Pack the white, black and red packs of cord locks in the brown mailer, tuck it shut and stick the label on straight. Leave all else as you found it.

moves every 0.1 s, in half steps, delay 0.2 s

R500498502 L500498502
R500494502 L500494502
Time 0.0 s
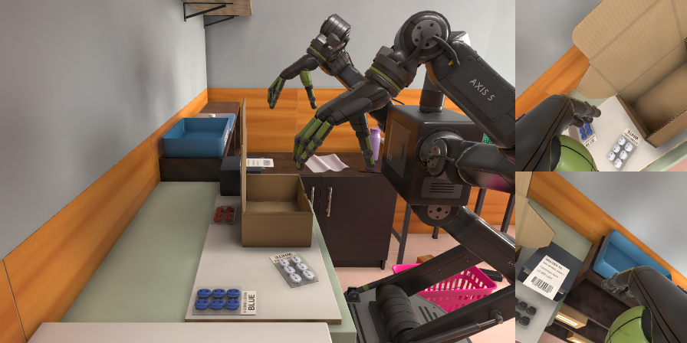C520 R526540495501600500400501505096t515488623i521606624m504606625r487607622l472604602e566512568 L533548391501600500600499494096t515512623i521394624m504394625r487393622l472396602e613546372

R500486502e500486498 L500484502e500488500
R502472502e500472498 L500470502e500476498
R501460504e500460498 L500458502e500464500
R501450504e501456496 L500450502e500454502
R500446502e503454495 L500446502e500450502
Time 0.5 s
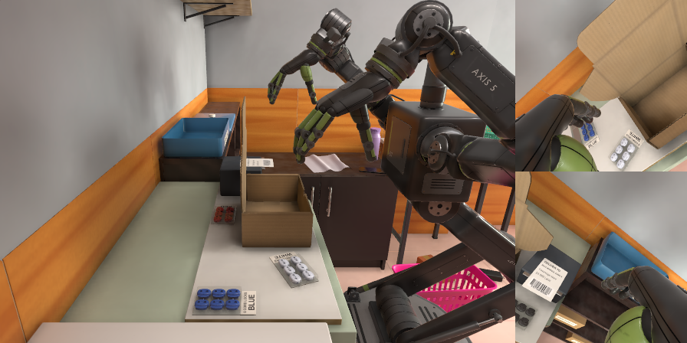C520 R526535495501600500400501505096t515488623i521606624m504606625r487607622l472604602e566507568 L533543391501600500600499494096t515512623i521394624m504394625r487393622l472396602e613541372

R502452502e501456496 L503452504e500456500
R500456502e499458496 L503454504e500458500
R500456502e500458498 L500454502e500458500
R500456502e500458498 L500456502e500460500
R503458504e500458498 L500458502e500462498
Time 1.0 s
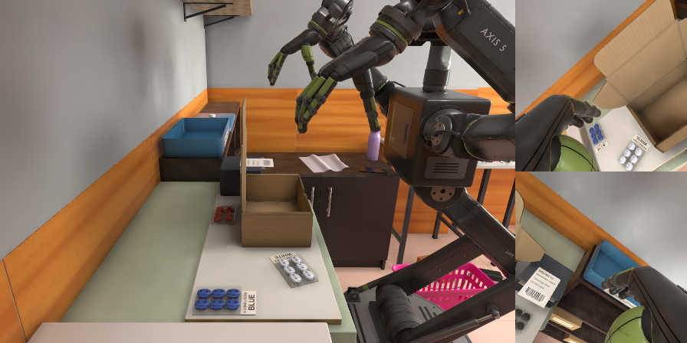C520 R526522495501600500400501505096t515488623i521606624m504606625r487607622l472604602e567495567 L533530391501600500600499494096t515512623i521394624m504394625r487393622l472396602e613528372

R503460504e500458498 L502458502e500464498
R502458502e500458498 L503456504e500462500
R500456502e499458496 L501454504e500458500
R500456502e499458496 L500456502e500460500
R501460504e500458498 L502458502e500464498
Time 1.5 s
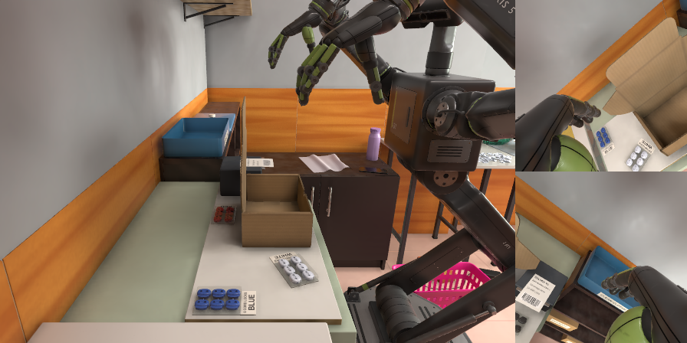C520 R526512495501600500400501505096t515488623i521606624m504606625r487607622l472604602e567486567 L533520391501600500600499494096t515512623i521394624m504394625r487393622l472396602e613519372

R502466502e498460500 L502466502e499472496
R502478502e496472501 L503476504e499482496
hold
hold
hold
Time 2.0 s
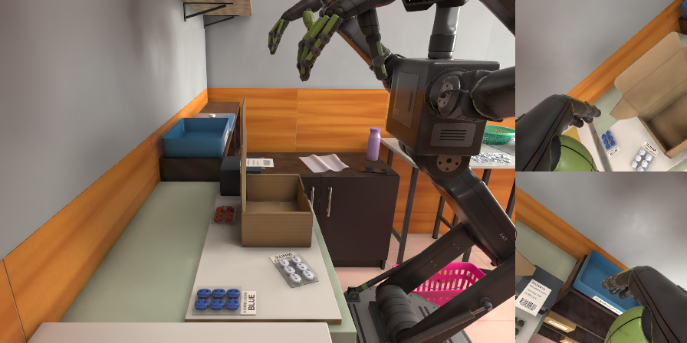C520 R526504495501600500400501505096t515488623i521606624m504606625r487607622l472604602e566475568 L533512391500600500600500494096t515512623i521394624m504394625r487393622l472396602e613510372

hold
hold
B500501500
B500505501
B499513502
B498522502
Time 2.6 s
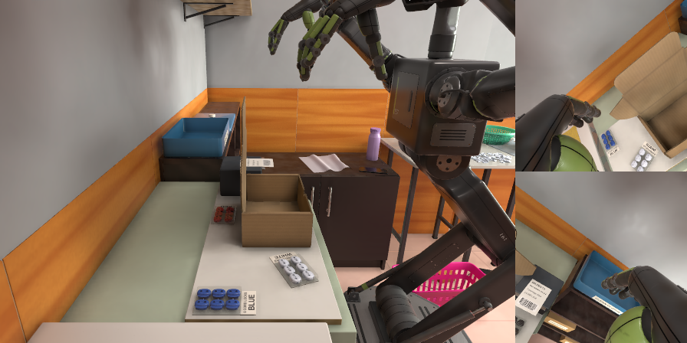C520 R526504495501600500400501505096t515488623i521606624m504606625r487607622l472604602e566475568 L533512391501600500600499494096t515512623i521394624m504394625r487393622l472396602e613510372

B498530503
B497538504
L501500496 B496544505
B496548505
B496552506
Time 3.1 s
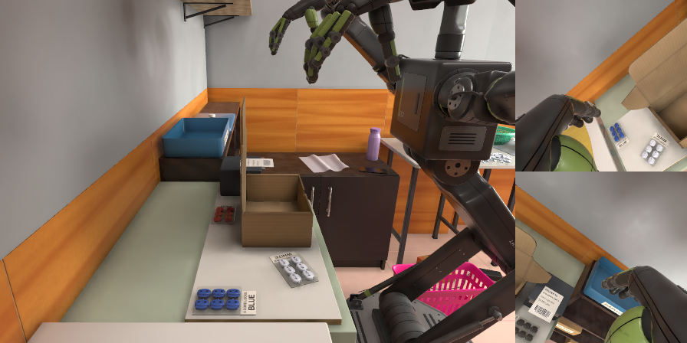C520 R526504479501600499400501504096t515488623i521606624m504606625r487607622l472604602e566475549 L535512375501600500600499496096t515512623i521394624m504394625r487393622l472396602e615510353

B496555506
B496556507
B496556507
B496555506
B496552505
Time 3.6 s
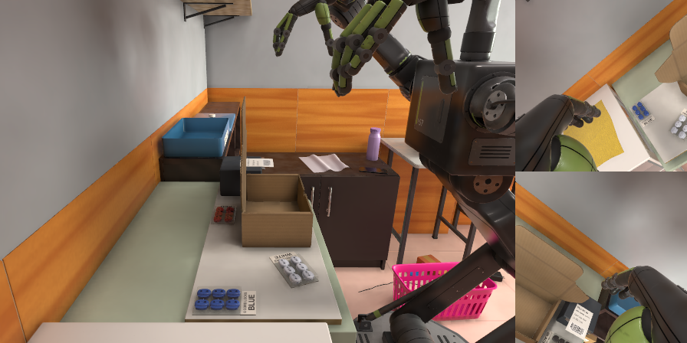C520 R527504450501600500400501502096t515488623i521606624m504606625r487607622l472604602e566475524 L538512346501600500600499498096t515512623i521394624m504394625r487393622l472396602e618510330

B496548505
B497543505
B497537505
B498530504
B498522502
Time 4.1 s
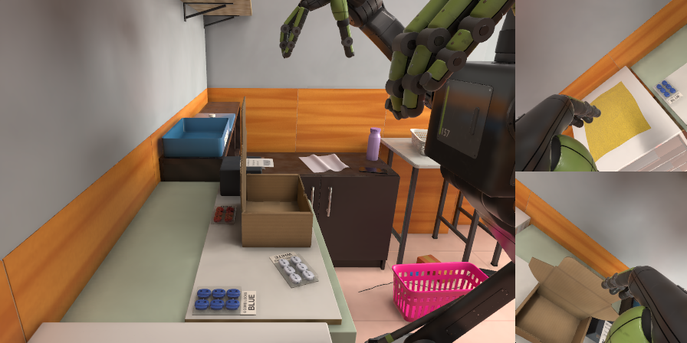C520 R529504421501600500400501500096t515488623i521606624m504606625r487607622l472604602e566475496 L542512317501600500600499500096t515512623i521394624m504394625r487393622l472396602e623510302

B499514501
hold
hold
hold
B500500500
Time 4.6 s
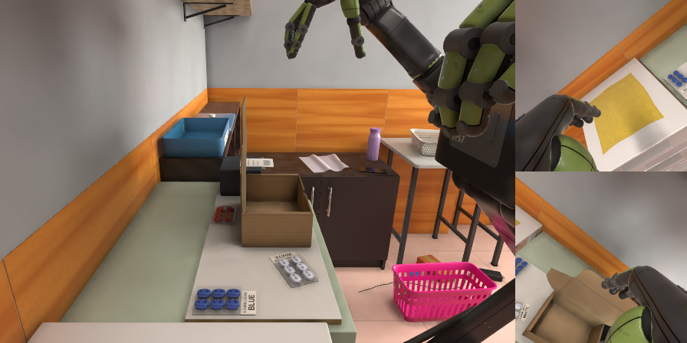C520 R530504409501600500400501499096t515488623i521606624m504606625r487607622l472604602e566475485 L544512306500600501600499501096t515512623i521394624m504394625r487393622l472396602e625509292

L503504493502498500500
L502512491504496499500
L500520492505492497500
L501528494505490495500
L499536494507486494500e503524495
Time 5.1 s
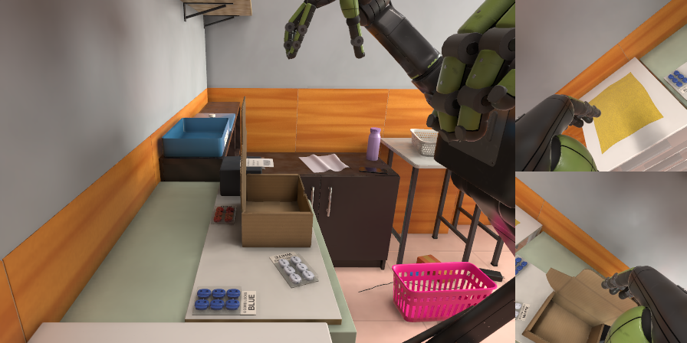C520 R530504409501600500400501499096t515488623i521606624m504606625r487607622l472604602e566475484 L544513306501600502600499502096t515512623i521394624m504394625r487393622l472396602e625511291

L497544495511484494500e503530495
L495552495513484493500e497538495
L491564498513482491500e491546494
L489566504512482489500e487546497
L485572515512482489500e481548498
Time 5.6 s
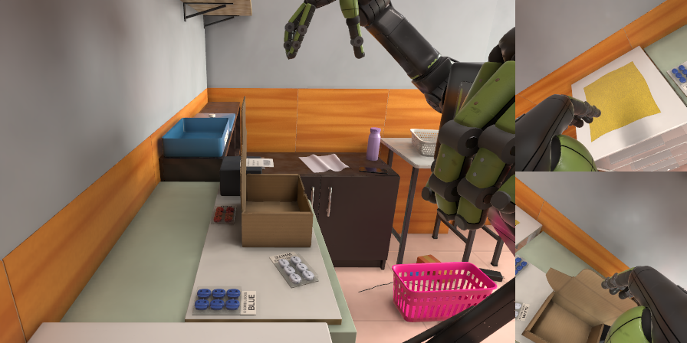C520 R530504410501600500400501499096t515488623i521606624m504606625r487607622l472604602e566475485 L543524304506599511599493514096t515512623i521394624m504394625r487393622l472396602e625518290

Re502500498 L478576525512484487500e476550501
L475576536512484487500e468552502
L469570549510486490500
L465572560508488490500
L463566571506490491500e451540512
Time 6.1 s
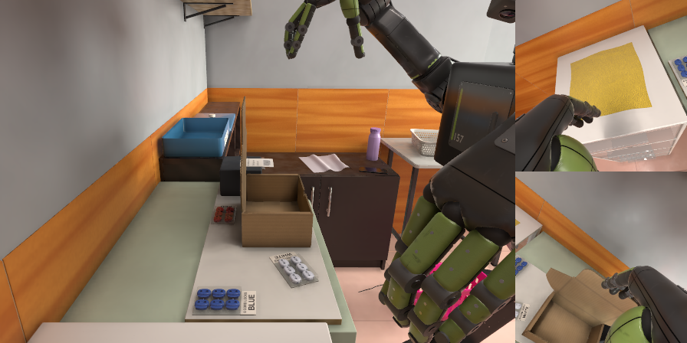C520 R530504410501600500400501499096t515488623i521606624m504606625r487607622l472604602e566475485 L538544309513596524594480528096t515512623i521394624m504394625r487393622l472396602e619531290

L463560581502494491500e448530515
L463550589499496494500e439528521
L464542595497496496500e434526526
L467536599496498499500e438514525
L471528600492500500500e434504528
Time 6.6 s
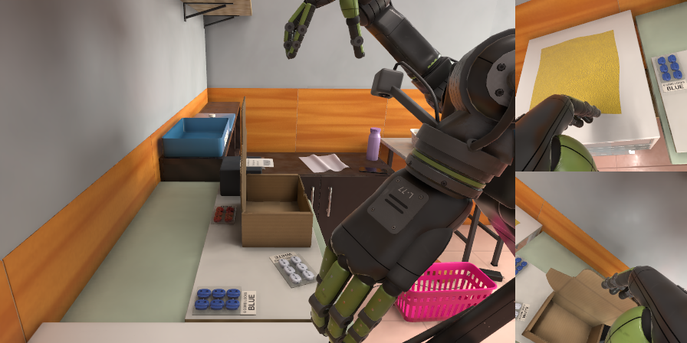C520 R530504410501600500400501499096t515488623i521606624m504606625r487607622l472604602e566475485 L527563331520594529589471535096t515512623i521394624m504394625r487393622l472396602e600544296

L477520599490502502500e433500532
L480514594489502506500e437492533
L485510589487504509500e440484535
L488504582486504509500e445478532
L492502573486504511500e449476533
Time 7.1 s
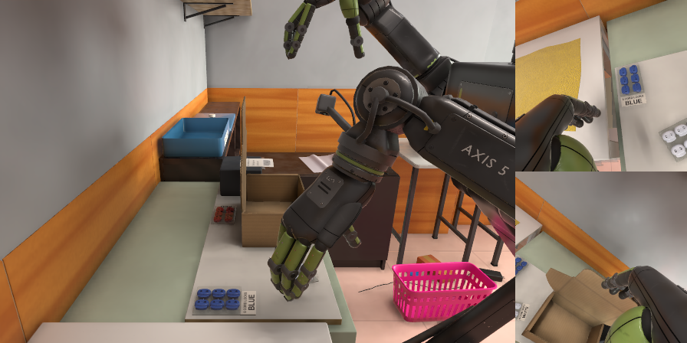C520 R530504410501600500400501499096t515488623i521606624m504606625r487607622l472604602e566475485 L520570357518596520590476537096t515512623i521394624m504394625r487393622l472396602e582543304

L493498565486502513500e455476531
L497498558488502513500e461476530
L498496549488504511500e466470525
L500498539490504510500e474474522
L500496533492502510500e478480521
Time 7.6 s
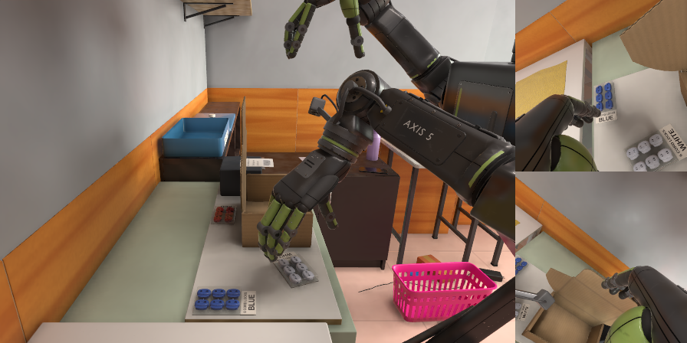C520 R530504410501600500400501499096t515488623i521606624m504606625r487607622l472604602e566475484 L517571374508599508593490536096t515512623i521394624m504394625r487393622l472396602e571535313

L501494524493502507500e484482513
L502498518495502505500e487488515
L502498512497502505500e493492507
hold
L503498504
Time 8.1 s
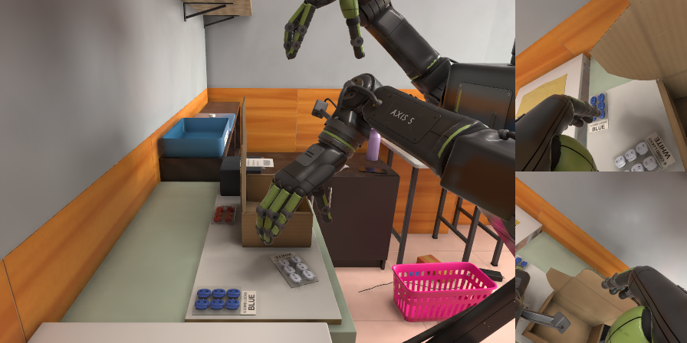C520 R530504410501600500400501499096t515488623i521606624m504606625r487607622l472604602e566475484 L517570380501600501594499535096t515512623i521394624m504394625r487393622l472396602e566531317

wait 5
L502496502
hold
hold
hold
R500520522500512500500t500510501i500490501m500490500r500490500l500493504 L503506504t500489501i500511501m500512500r500512500l500509504
R498544541498524502500t500505501i500498501m500499500r500494500l500496502 L503516504
